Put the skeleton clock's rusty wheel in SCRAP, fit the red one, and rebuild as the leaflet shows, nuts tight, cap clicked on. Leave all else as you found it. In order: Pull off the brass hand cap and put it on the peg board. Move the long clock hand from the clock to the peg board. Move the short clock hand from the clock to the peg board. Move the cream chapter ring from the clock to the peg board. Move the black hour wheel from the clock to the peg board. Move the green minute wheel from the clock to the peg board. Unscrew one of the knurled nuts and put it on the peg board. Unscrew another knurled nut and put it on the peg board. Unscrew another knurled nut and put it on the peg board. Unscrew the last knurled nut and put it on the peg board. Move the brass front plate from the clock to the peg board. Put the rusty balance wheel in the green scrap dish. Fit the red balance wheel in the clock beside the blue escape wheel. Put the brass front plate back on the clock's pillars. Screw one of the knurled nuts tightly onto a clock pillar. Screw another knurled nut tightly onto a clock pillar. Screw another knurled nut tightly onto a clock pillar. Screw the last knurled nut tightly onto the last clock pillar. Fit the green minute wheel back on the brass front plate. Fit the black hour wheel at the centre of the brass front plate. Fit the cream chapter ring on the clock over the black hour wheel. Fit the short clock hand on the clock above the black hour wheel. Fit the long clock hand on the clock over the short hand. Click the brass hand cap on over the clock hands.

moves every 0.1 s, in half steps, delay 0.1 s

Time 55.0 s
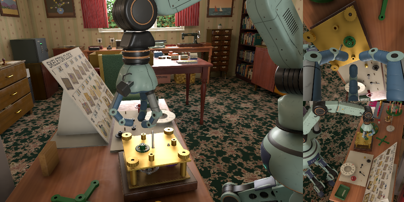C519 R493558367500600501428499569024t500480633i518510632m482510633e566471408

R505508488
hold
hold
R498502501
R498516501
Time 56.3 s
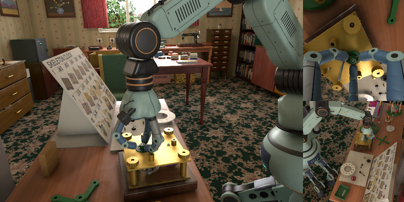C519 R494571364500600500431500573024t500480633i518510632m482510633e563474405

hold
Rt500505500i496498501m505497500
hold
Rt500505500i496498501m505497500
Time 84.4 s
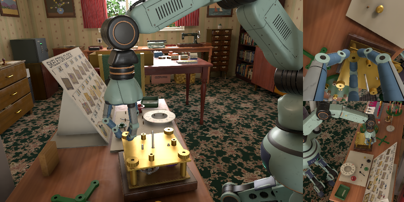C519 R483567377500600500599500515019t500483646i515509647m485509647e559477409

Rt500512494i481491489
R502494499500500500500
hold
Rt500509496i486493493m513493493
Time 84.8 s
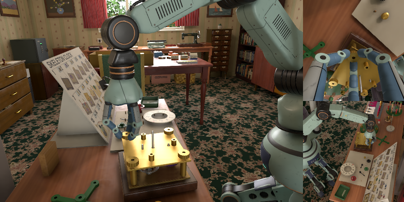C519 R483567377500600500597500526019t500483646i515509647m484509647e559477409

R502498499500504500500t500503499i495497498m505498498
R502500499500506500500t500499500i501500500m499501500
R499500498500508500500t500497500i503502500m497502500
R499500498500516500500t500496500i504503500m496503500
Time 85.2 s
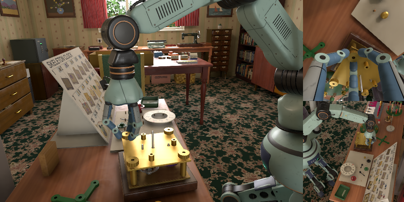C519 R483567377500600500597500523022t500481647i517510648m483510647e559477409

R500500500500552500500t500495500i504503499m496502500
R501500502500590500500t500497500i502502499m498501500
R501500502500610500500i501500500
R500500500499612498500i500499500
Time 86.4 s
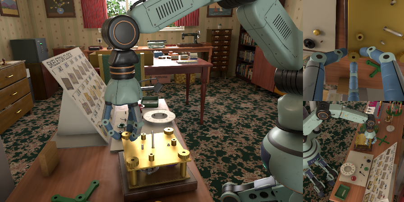C519 R483567376499600500465500406031t500477647i521512647m480512647e559477409

R500500500499612498500
R500500500502612499500
R500500500500614500500
R500500500500612500500
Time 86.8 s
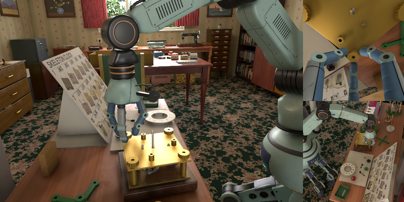C519 R483567376500600500407500463031t500477647i521512647m480512647e559477409

R500500500499614498500
R500500500499612498500
R500500500500612500500
R500500500500612500500
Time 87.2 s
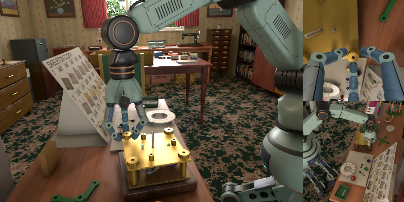C519 R483567377500600500411500545031t500477647i521512647m480512647e559477409

R500500500500612500500
R500500500500612500500
R500500500500612500500
R500500500499612498500
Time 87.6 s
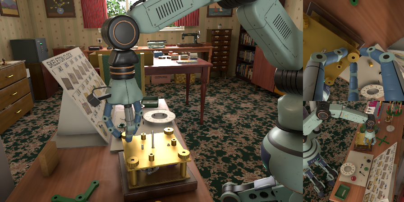C519 R483567376500600500475500597031t500477647i521512647m480512647e559477409

R500500500499612498500
R500500500500614500500
R500500500502612499500
R500500500500604500500
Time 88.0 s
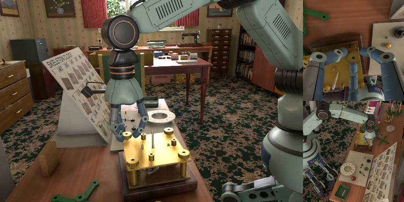C519 R483567377500600500555500584031t500477647i521512647m480512647e559477410

R500500500500566500500
R500500500500526500500
hold
hold
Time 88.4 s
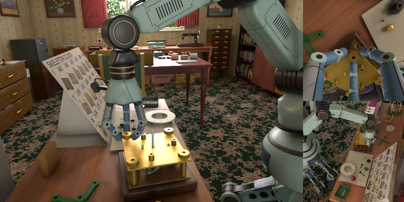C519 R483567376500600500584500555031t500477647i521512647m480512647e559477409

R500500500500494500500t500505500i495497500m505497500
R500500500500484500500
R500500500500448500500t500505500i494497500m505497500
R500500500500410500500t500505500i494497500m501499500
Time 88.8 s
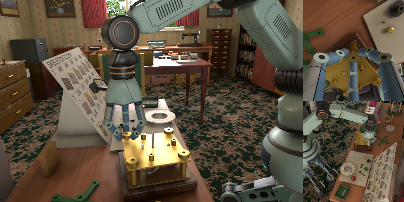C519 R483567376500600500578500563023t500481647i517510647m483510647e559477409

R500500500500390500500t500501500i498499499m503499499
R500502500500388500500t500505497i492495495m510495495
R500502500500386500500t500510495i487491492m516492492
R500500500500384500500t500514493i483489490m520490489
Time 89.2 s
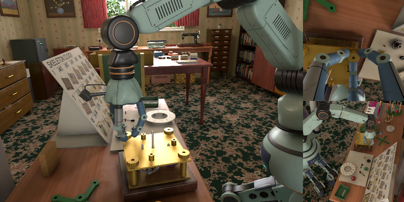C519 R483567376500600500509500600020t500483647i515509647m483509647e559477409

R500500500498386501500t500513494m519491490
R500500500498386501500
R498498501501388502500
R498498501501386502500m518492490
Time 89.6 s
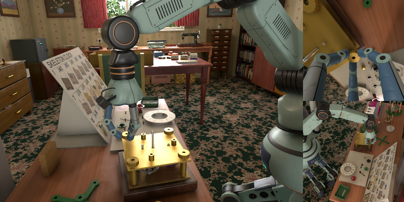C519 R483567376500600500431500572019t500483646i515509647m484508647e559477409

R500500500500386500500
R498500501500388500500
R497498499500388500500
R499498498500388500500
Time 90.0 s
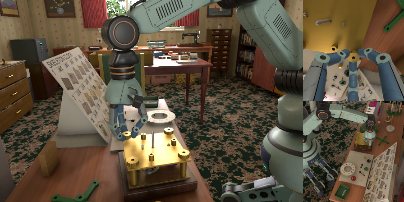C519 R483567377500600500400500496019t500483646i515508647m484508647e559477409

R500500500498388501500
R500498500498388501500
R499498498500386500500
R499500498500386500500
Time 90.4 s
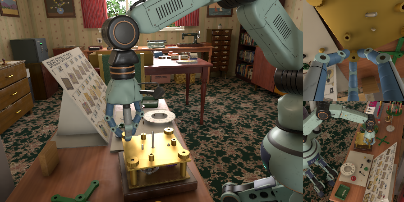C519 R483567377500600500436500423019t500483646i515508647m484508647e559477410

R500498500501386502500m518493491
R500498500501386502500
R500500500500388500500
R500500500500388500500
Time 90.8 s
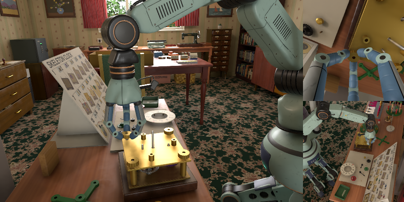C519 R483567377500600500516500401019t500483646i516508647m485509646e559477409

R500498500500386500500
R500498500500386500500
R500498500500388500500
R500498500498388501500
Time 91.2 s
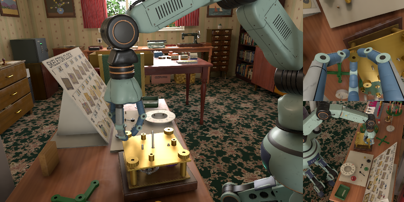C519 R483567377500600500584500447019t500483646i516508647m485509646e559477409

R500496500498386501500
R500496500500394500500
R500498500500434500500i481492490m516492492
R500500500500478500500
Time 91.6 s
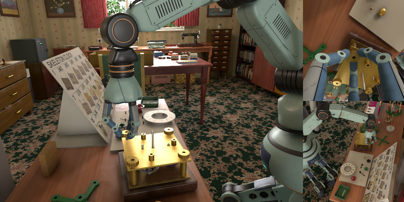C519 R483566376501600500598499522019t500483646i516508647m485509646e559477409

Rt500511495i484493492m513493494
Rt500509496i487493493m512494495
R500498500i486493493m512494494
R501486502500510500500
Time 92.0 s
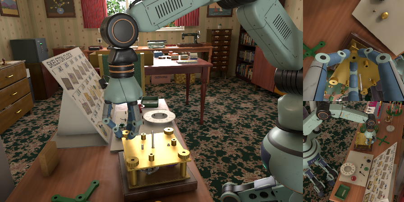C519 R483566377501600500597499526019t500483646i516509647m484509647e559477409

R504474507500526500500
R511474526500560500500
R519480544500588500500
R524488553500600500500i485492492m513494493
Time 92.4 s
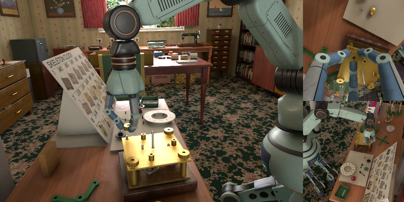C519 R484562380500600500600500494019t500483646i516509647m484509647e561474411

R524494553500604500500t500510495i484491491m515493492
R524498553502604499500t500512494i482491490m516492491
R524498553501604497500i481490489m517492491
R524498555499606498500
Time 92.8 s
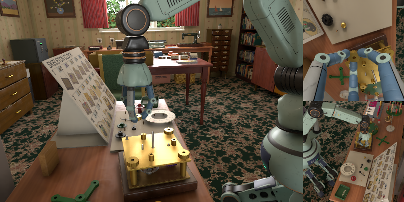C519 R489560392500600500568500426019t500484646i516509647m485509647e567468417

R524500555500606500500
R524504553502604499500
R522508554501606497500
R521518552501606497500
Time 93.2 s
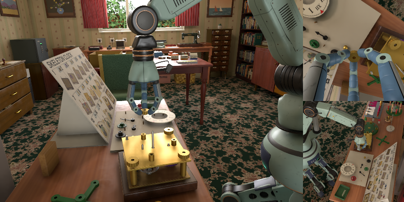C519 R495561404500600500494500400019t500484646i516509647m485509647e573464422

R519530544502604499500
R515542533500604500500
R511550526500606500500
R506554515502604499500
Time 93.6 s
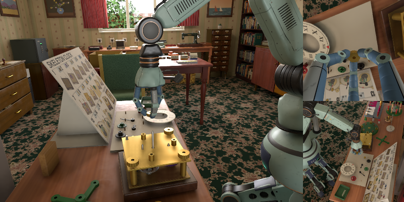C519 R498568413500600500426500433019t500484646i516509647m485509647e575463426

R501558506502598499500
R501556502500564500500
R501550502500528500500
R500536500t500510495i483492491m514493493
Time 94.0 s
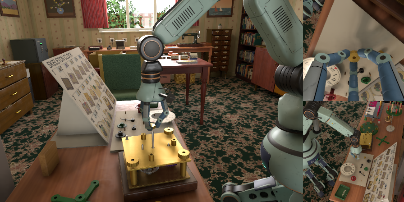C519 R499580414500600500401500485019t500484646i516509647m485509647e570466426

R499524498t500508496i486494493m512495495
hold
R502502499i485493492
hold
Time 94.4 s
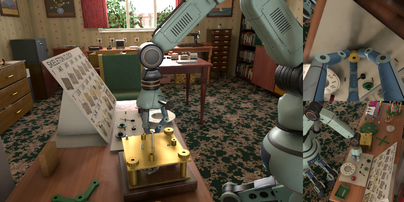C519 R499585414500600500401500486019t500484646i516509647m484509647e567468425

R500500500
hold
R500502500
R500504500
R500500500
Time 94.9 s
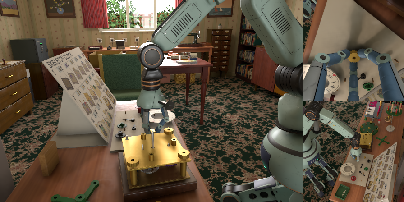C519 R499585414500600500401500486019t500484646i515509647m484509647e567468425

Ri485492492m514494493
hold
hold
hold
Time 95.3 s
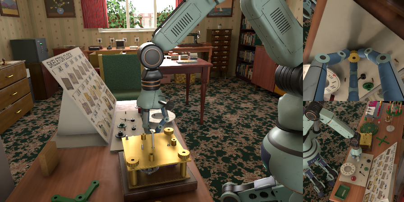C519 R499585414500600500401500486019t500483646i516509647m484509647e567468425

hold
Ri486493493m513494494
Rt500504498i493497497m506497497
Rt500499500i501500500m499500500
Rt500498500i502501500m498501500
Rt500496500i503502500m497502500
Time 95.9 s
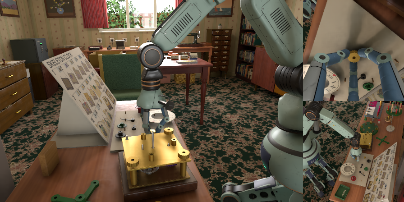C519 R499585414500600500401500486022t500482646i517510647m483510647e567468425

R500500500t500493500i506504500m494504500
hold
Ri503502499m497502499
hold
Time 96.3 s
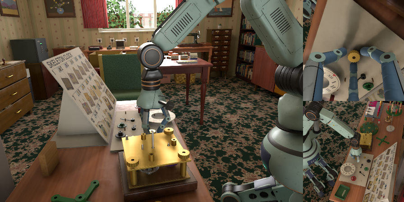C519 R499585414500600500401500486035t500475646i522513647m478513647e567468425

hold
R500498500
R500486500
R500466500
R500446500500516500500
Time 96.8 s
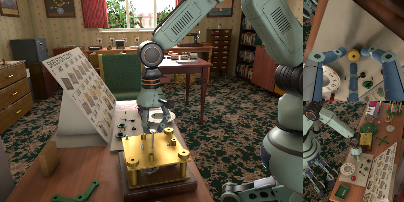C519 R499583414500600500401500486035t500475646i523513646m478513646e568468425

R500428500500540500500
R502416495500558500500
R505410488500572500500
R510418468500580500500
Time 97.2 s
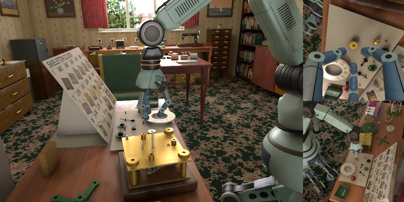C519 R499566413500600500402500519035t500475646i523513646m478513646e575463426

R518434441499584498500
R526456416499588498500
R533482404499590498500
R534496396500590500500
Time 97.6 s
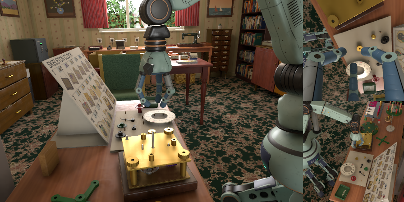C519 R504554399500600500432500574035t500475646i523513646m478513646e581459424

R533500395500592500500
R532502397499590498500
R534500394497592499500
R534504396497592499500
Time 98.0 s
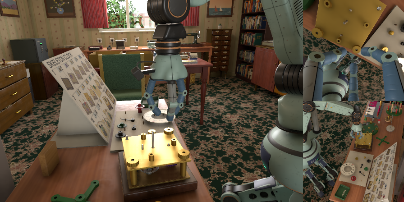C519 R511554376500600501493499600035t500475646i523513646m478513646e582459418

R533510399500590500500
R525520419500578500500
R517528446497560499500
R509524475497536499500
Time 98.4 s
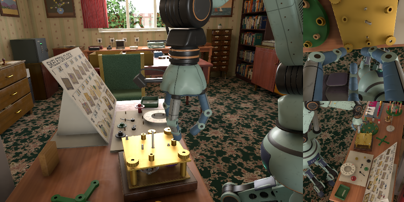C519 R517557357500600501551499586035t500475646i523513646m478513646e580461410

R504512491
R499502498500504500500
R498500501
hold
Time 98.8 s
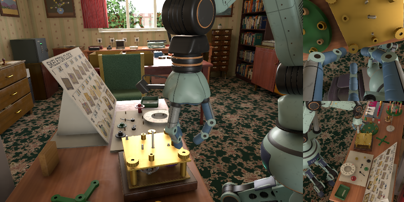C519 R518559355500600500561500579035t500475646i523513646m478513646e579462408

hold
R500512500
R500532500
R500540500
R500536500
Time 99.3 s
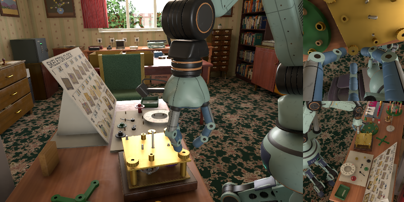C519 R518562355500600500561500580035t500475646i523513646m478513646e578463407

R500524500
R500510500
hold
hold
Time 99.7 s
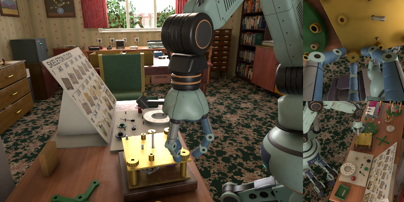C519 R518568355500600500561500580035t500475646i523513646m478513646e576464406

R500500500498498501500t500504500i497498500m503498500
hold
R500500500500494500500t500504500i497498500m503498500
R500500500500484500500t500504500i497498500m503498500
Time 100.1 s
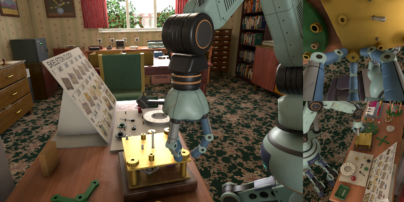C519 R518568355500600500560500580029t500478646i520512646m480512646e576464406

R500500500500448500500t500504500i497498500m503498500
R500500500500410500500t500499500i497498500m503498500
R500500500500392500500i497498501m504498501
R502500499500388500500i497498501m500500501
